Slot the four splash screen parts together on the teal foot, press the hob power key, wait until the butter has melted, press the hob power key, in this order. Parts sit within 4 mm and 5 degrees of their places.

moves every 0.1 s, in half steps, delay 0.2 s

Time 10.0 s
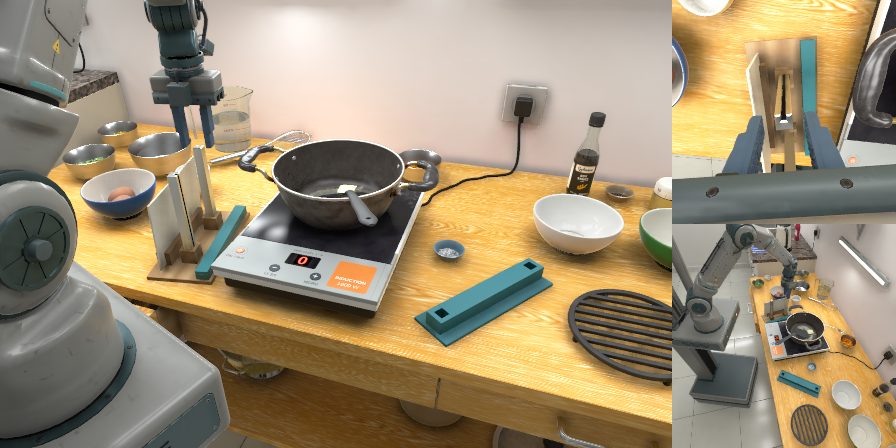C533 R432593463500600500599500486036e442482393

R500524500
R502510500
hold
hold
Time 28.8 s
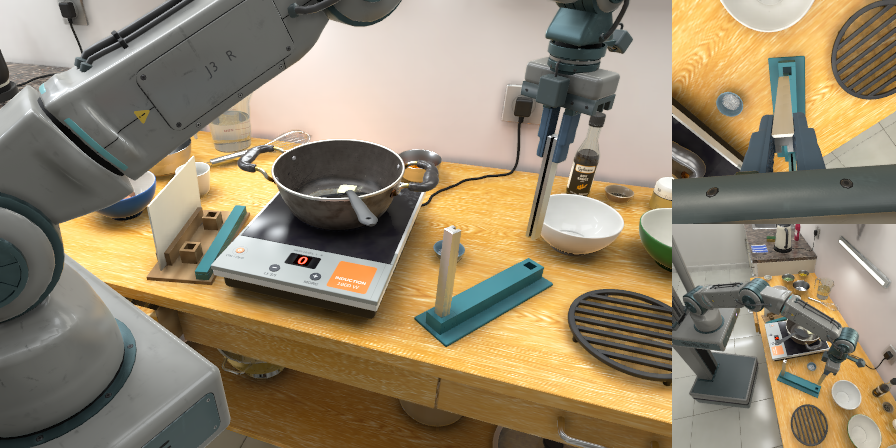C533 R575583419499600499555500417016e499513376

R500526500
R500512500
hold
hold
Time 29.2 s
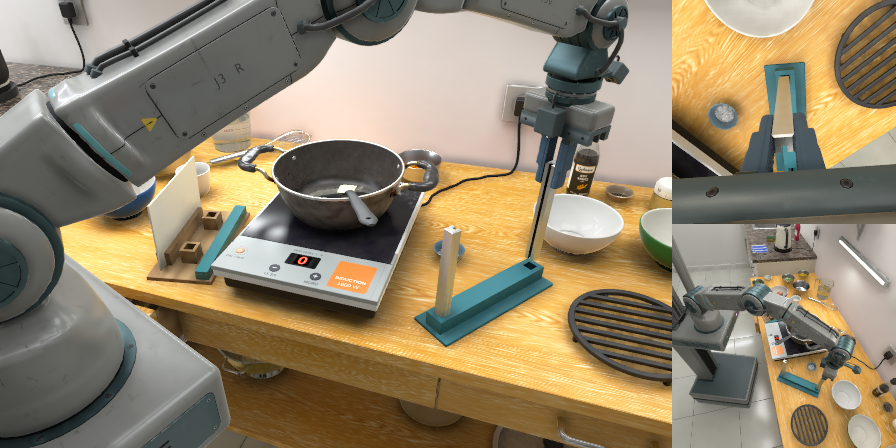C533 R576591419499600499555500416016e501517377

hold
R500502498
R499508496502502500500
R499512496
R500512498
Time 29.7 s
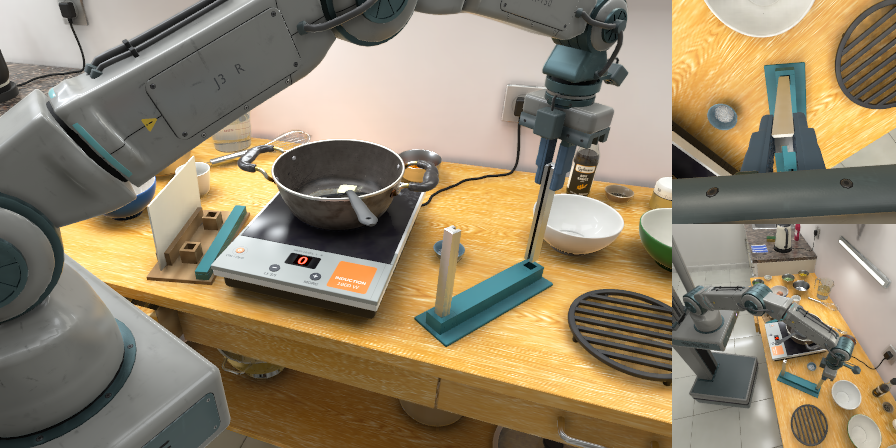C533 R576592419499600500555500416016e501517377

R500514500
R500518500
R500520498
R500522500
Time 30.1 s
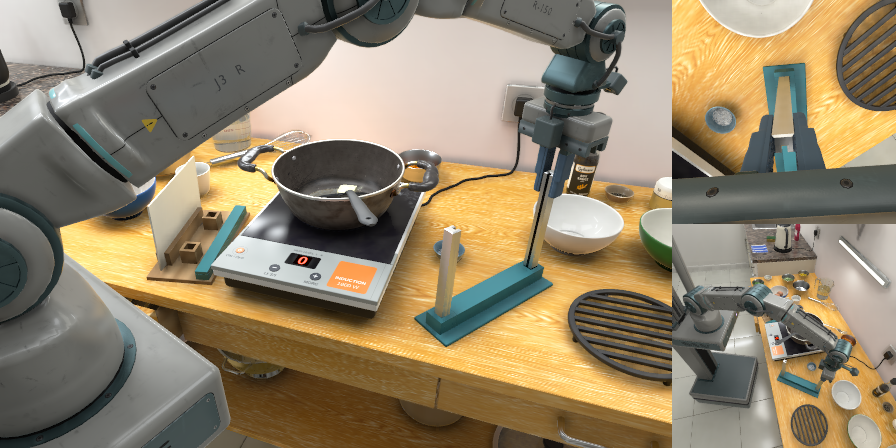C533 R576595418499600500554500416016e501517377

R500522500
R500522500
R500520500
R500518500
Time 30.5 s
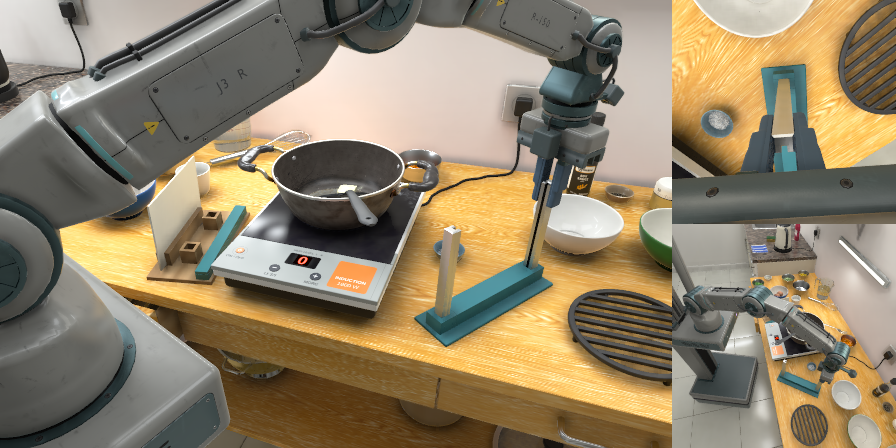C533 R575599418500600500554500416016e502519377

R500518500
R500524502
R500526502
hold
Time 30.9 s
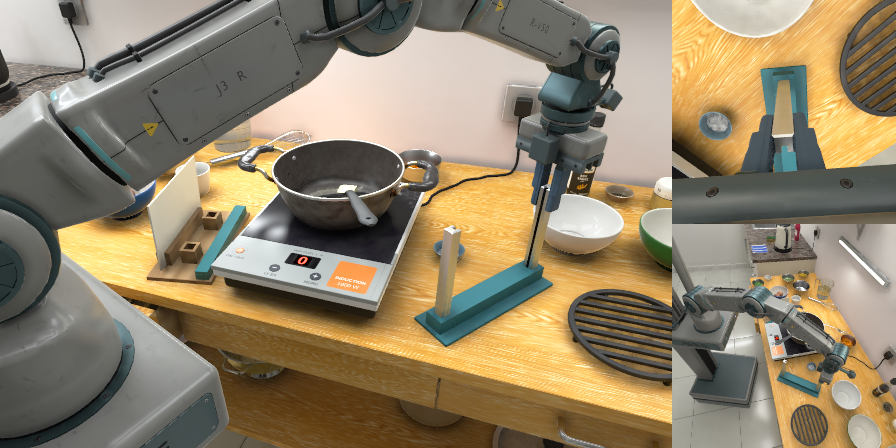C533 R575600418500600501554501416016e502520377

R500516502
R500506502
R500504502
hold
hold
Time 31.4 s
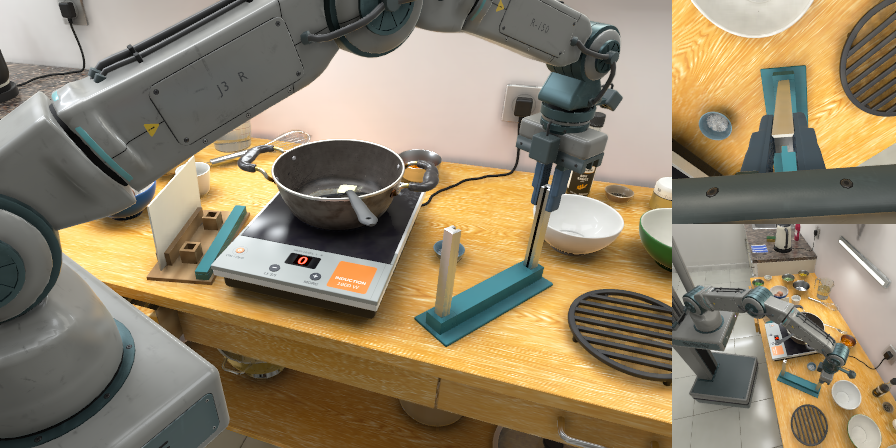C533 R576600418500600500554500416016e502520377

R500500502
R500498502500500500520
hold
R500496500
hold
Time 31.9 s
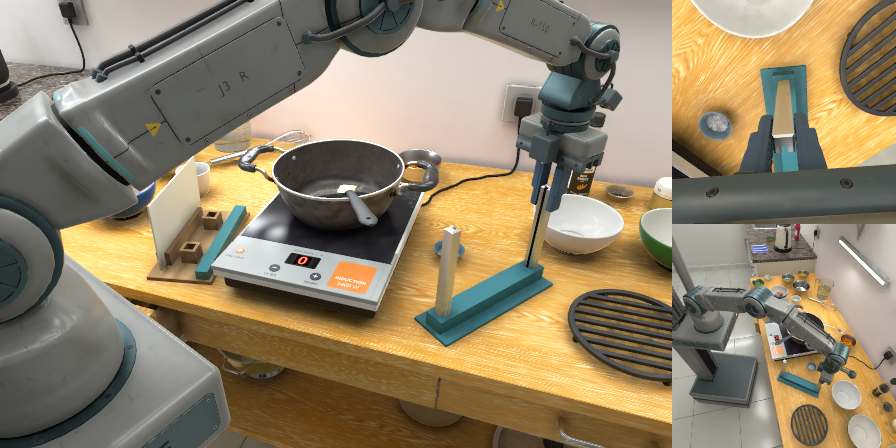C533 R576600418500600500554500416033e502520377

hold
hold
R500480500
R498458500
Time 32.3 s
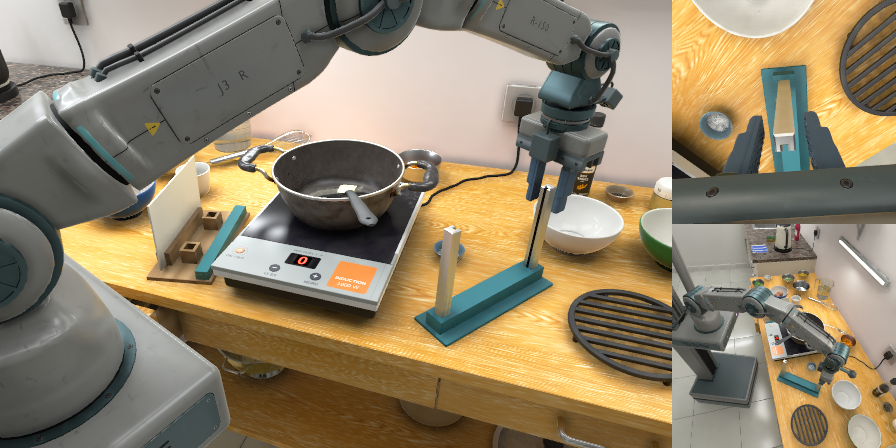C533 R576600418500600500554500416036e502519377

R490430502
R479416506500498500490
R451418512500494500500
R422436516500488502500
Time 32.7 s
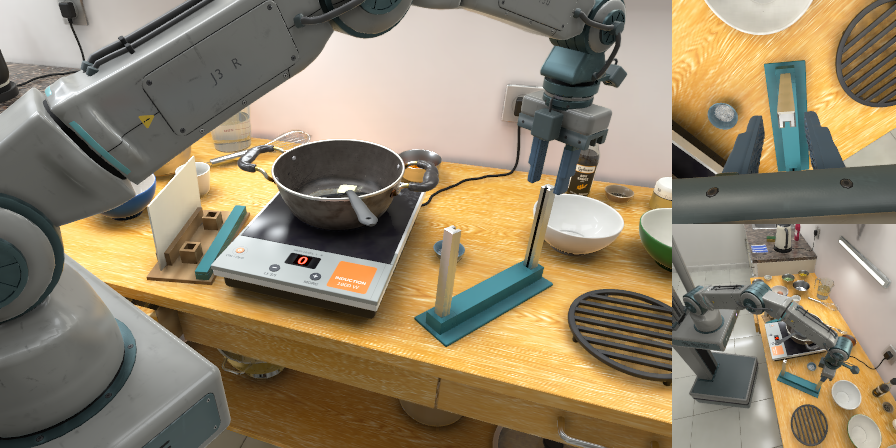C533 R574589418500600500554500416036e500515376

R404452520500484502500
R398464521500482500500
R396474521500482500500
R394480522500482502500e443440483
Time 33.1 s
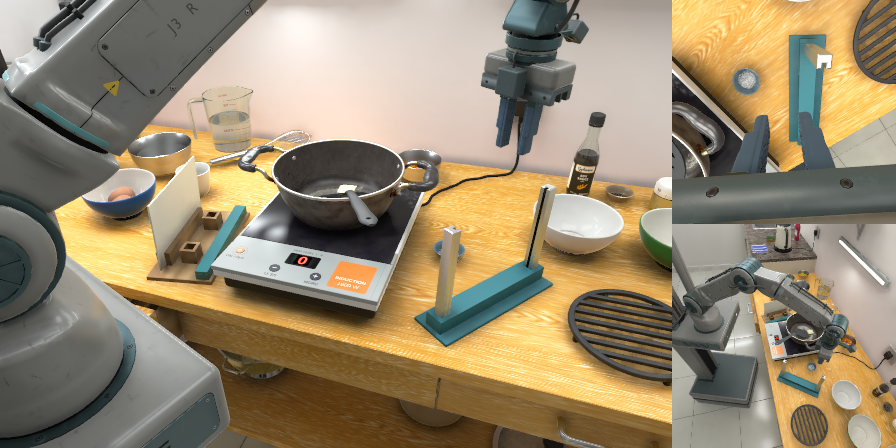C533 R557577422499600500562501422026e490499375

R394484522500482502500
R394488522500482502500
R391490525500482502500
R391492525500482502500
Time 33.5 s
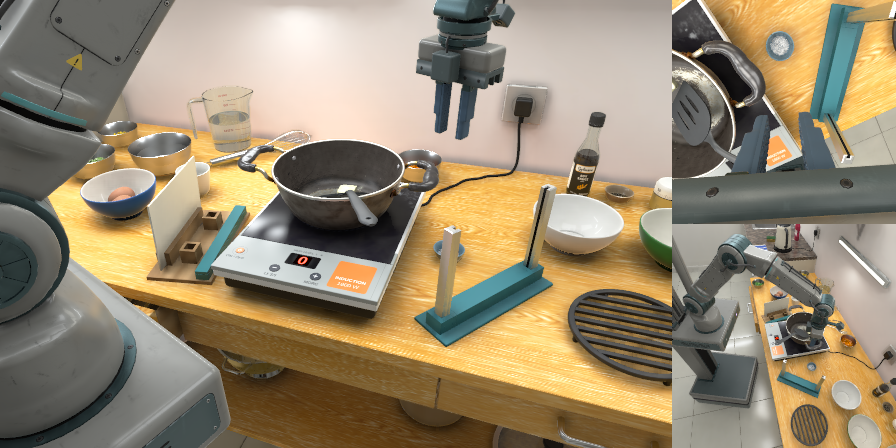C533 R535573426500600501572501431026e477485372

R394494522500482502500
R392496522500482502500
R392498522500482502500
R392498522500482502500
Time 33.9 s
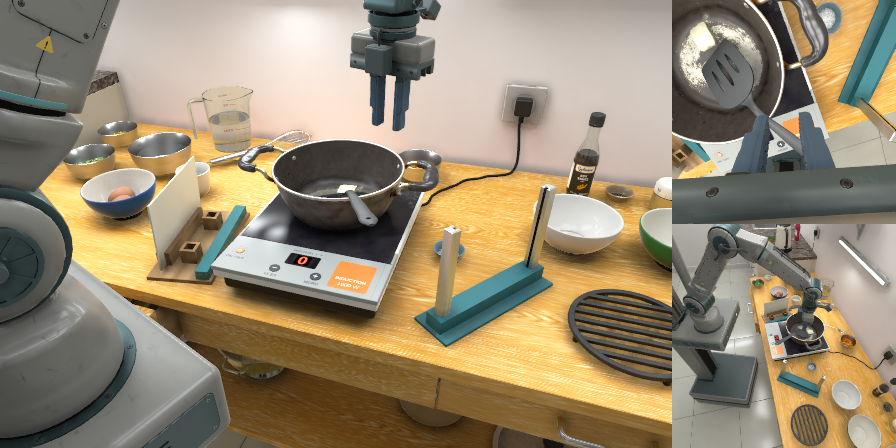C533 R512572431499600501581502441026e465476370

R392498522500482502500
R392500522500482502500
R392502522500482502500
R392502522500484502500
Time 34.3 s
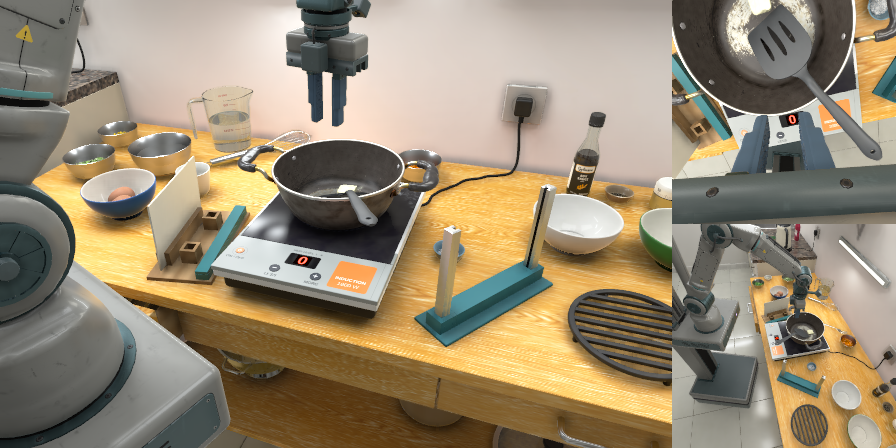C533 R489572436498600501588502452026e455472369

R392502522500482502500
R392504522500482502500
R393506524500482502500
R392508522500482502500
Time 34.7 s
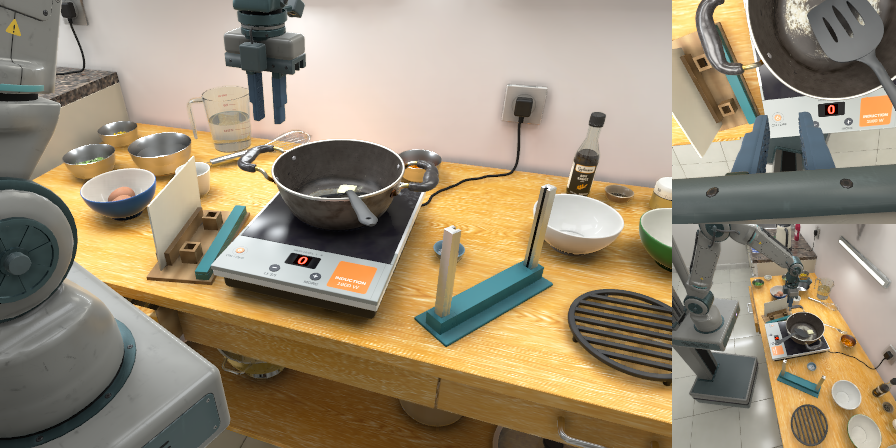C533 R466572441497600501593503464026e447469369

R392512522500482502500
R392516522500482502500
R398520521500484502500
R406524519500486502500
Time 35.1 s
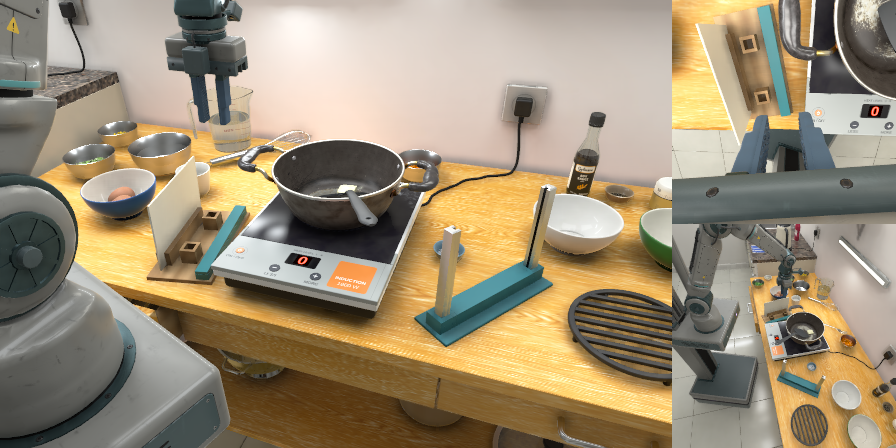C533 R443574445496600501597504477026e441469372

R425530513500490502500
R445532511
R469528506
R486522503
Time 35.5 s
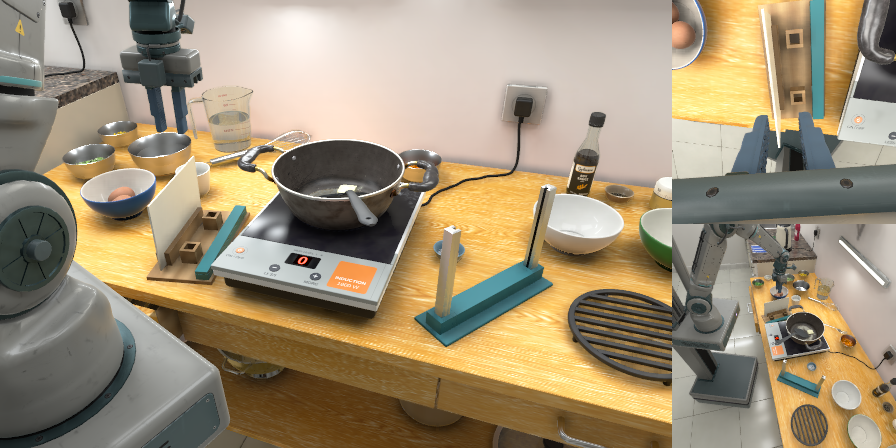C533 R425580449495600500599505486026e437471378

hold
hold
hold
R500500500
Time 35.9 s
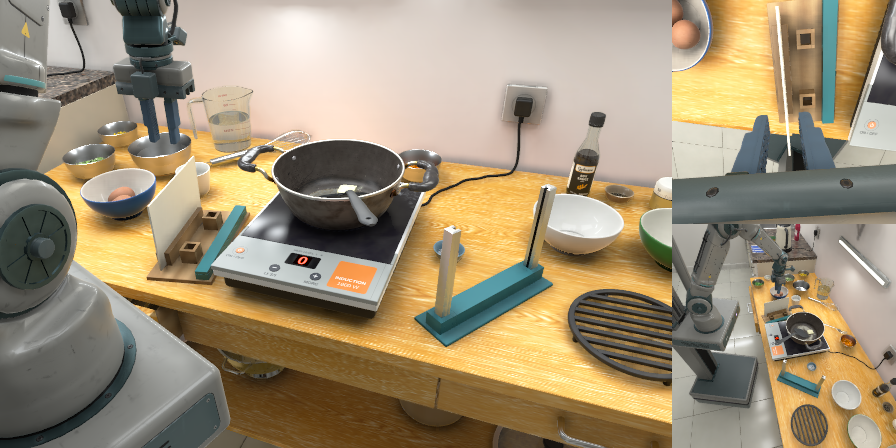C533 R422584450495600500599505486026e436473381

R500504500
R500518500
R500536500
R498560500
R498576500502500500500
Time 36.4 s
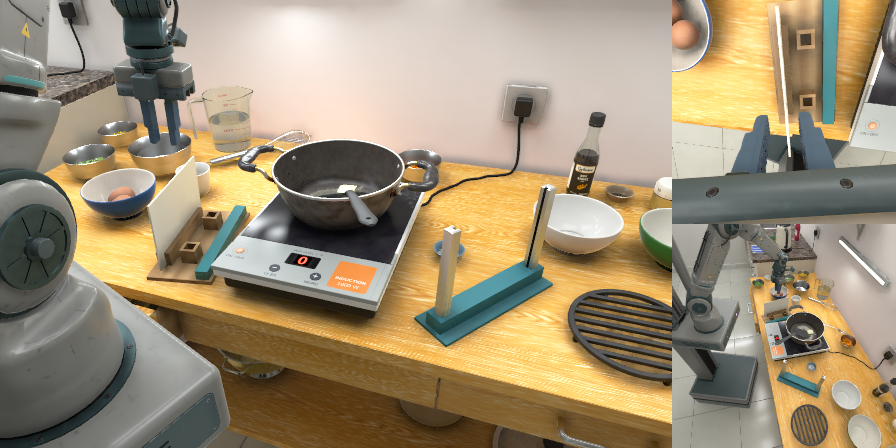C533 R422585450495600501599505486026e436473382

R496582501
R496580501
R498568500
R498554498
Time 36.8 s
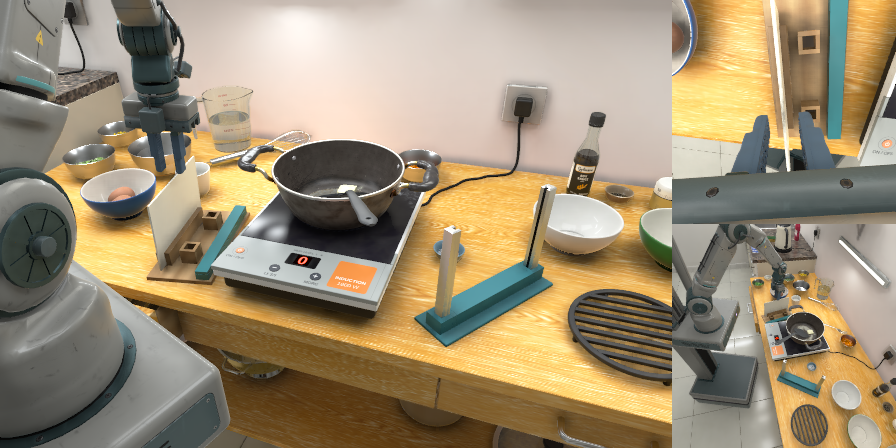C533 R421600450495600501599505486026e437479390

R498536498
R500522500
hold
R500502500
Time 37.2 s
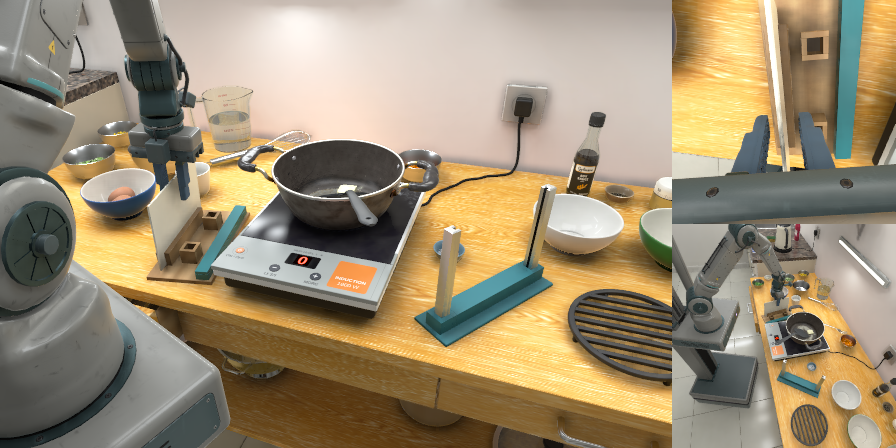C533 R421612450495600501599506486026e436485398

R500500500502500500474
R500500500
hold
hold
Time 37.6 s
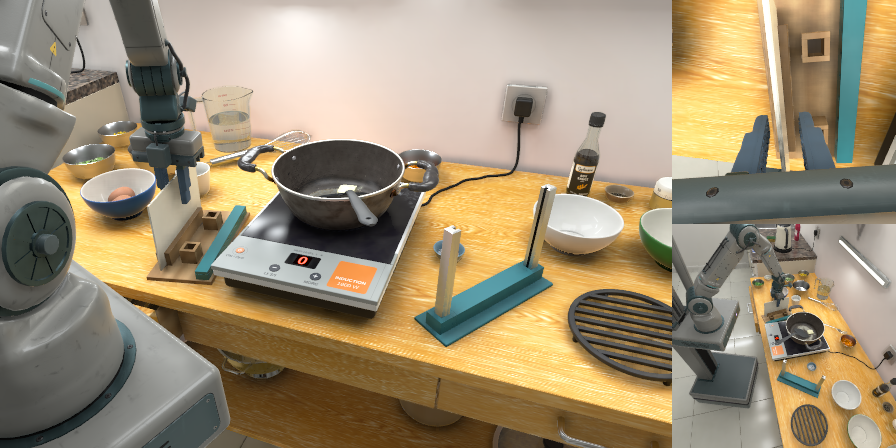C533 R421613450495600502599506486021e436486398

hold
hold
R500480500
R500458500500500500500
R502430500
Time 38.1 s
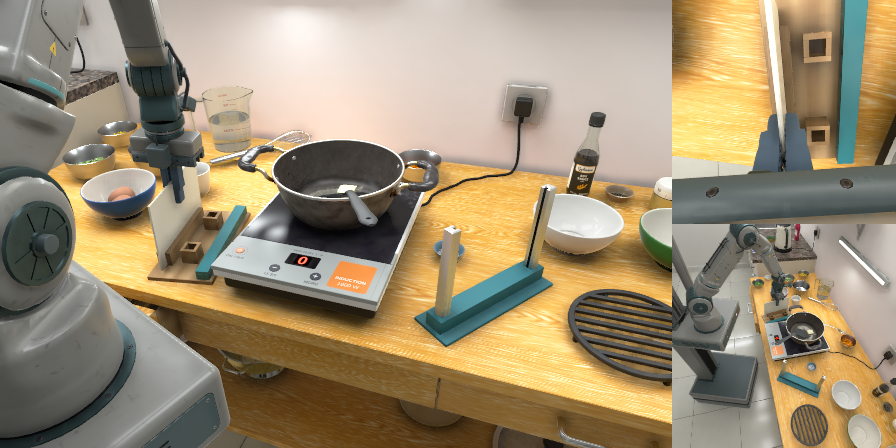C533 R421613450494600502599506486003e436486398

R506410499
R512396498500504500500
R521392494498508500500
R536394488498514500500
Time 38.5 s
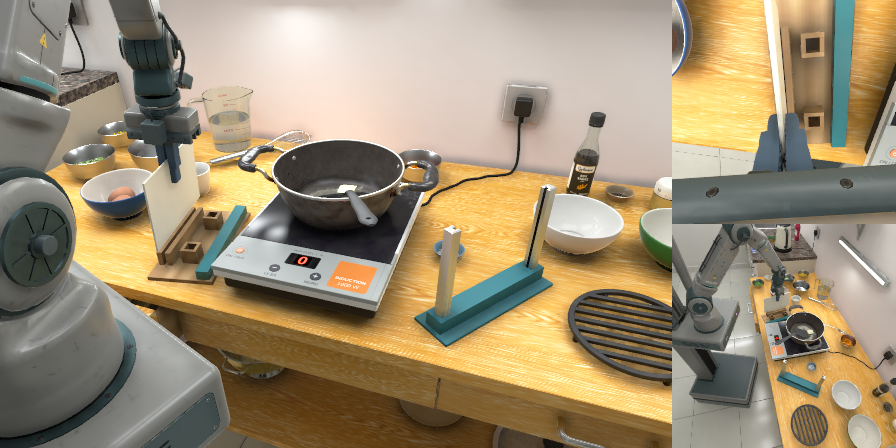C533 R421600450495600502599506486003e436479390

R550398486500516500500
R565408480500518500500
R575418476500518498500
R586432472500520498500
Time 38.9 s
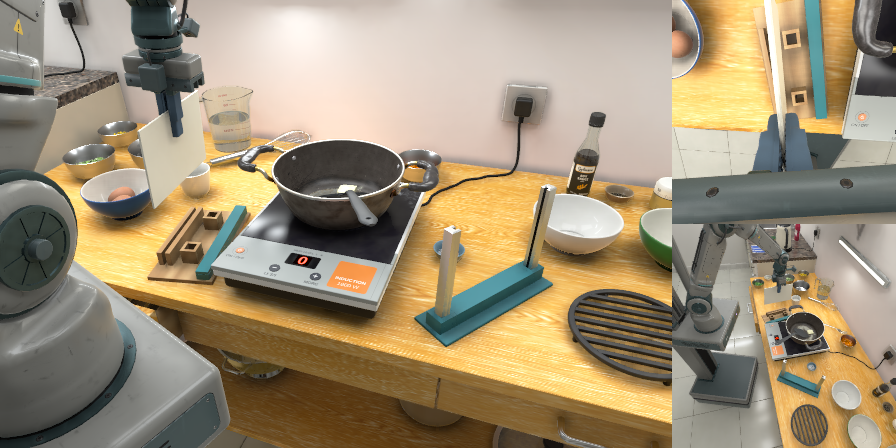C533 R428578448495600502597505477003e436470375

R594442468500520498500
R599454465498518498500
R603462464498518498500
R605472466500518498500
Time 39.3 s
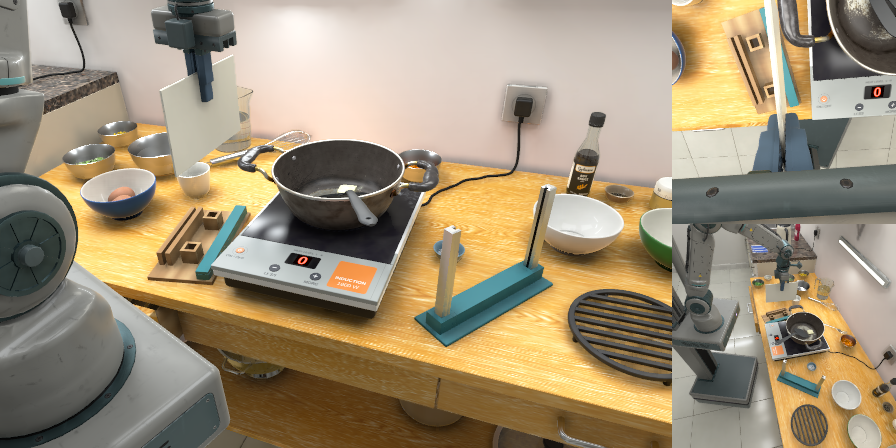C533 R446563442496600503593504463003e437465364

R609478463500518498500
R609486463500518498500
R609490463500520498500
R608494461498520498500
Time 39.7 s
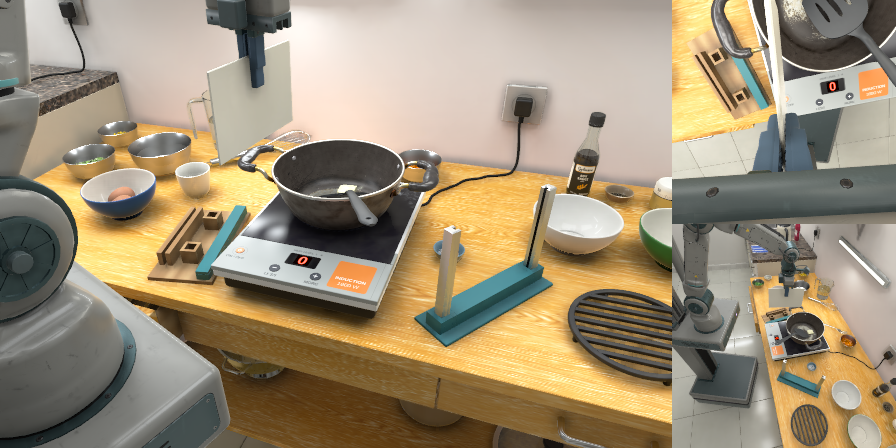C533 R468556434497600502587503451003e440464359

R608498461498518498500
R609502463500518498500
R609502463500518498500
R608502461500518498500
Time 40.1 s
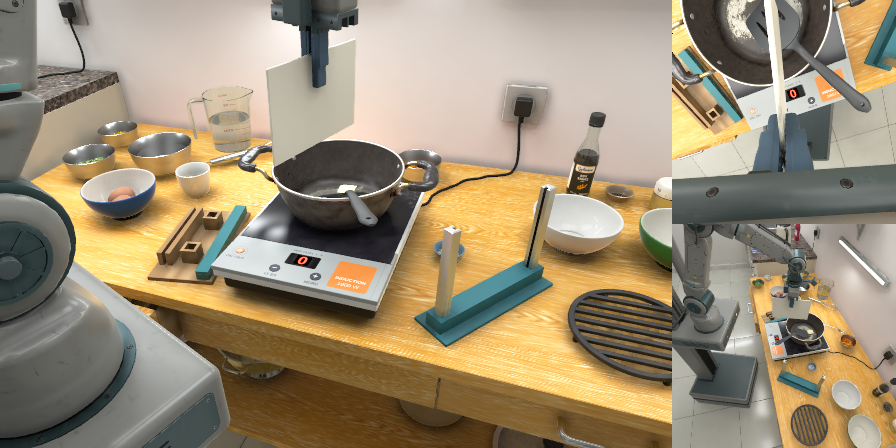C533 R491555426498600502580502440003e446465359

R608502461500520498500
R608504461500520498500
R608506461498518498500
R607510464498518498500
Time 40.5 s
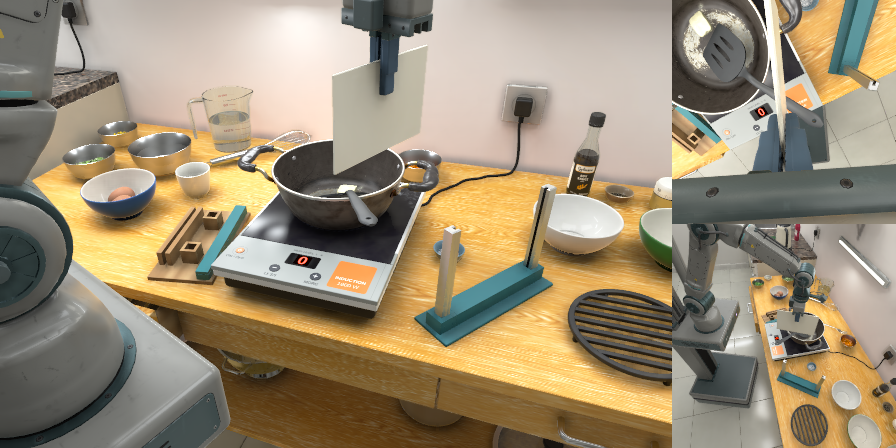C533 R514555419499600502571502429003e455469361

R607512464500518498500
R603516464500516498500
R597522466500514498500
R576530474500510498500
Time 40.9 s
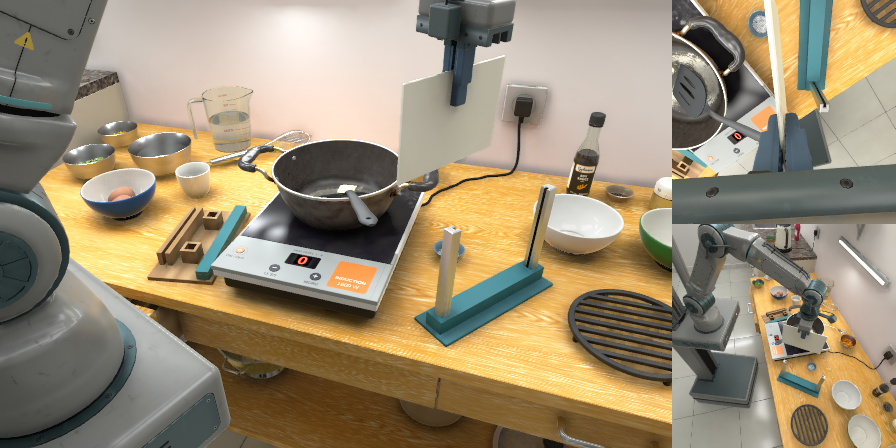C533 R537557411500600501560501420003e468475364

R555534480
R526530488
R509522496500500500500
R500510500
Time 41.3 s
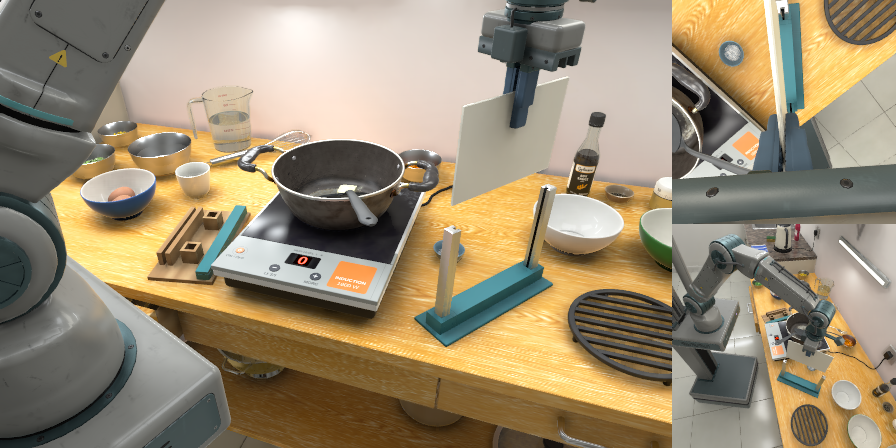C533 R554563405501600500554500416003e479483365

R498504500
hold
hold
R496506499
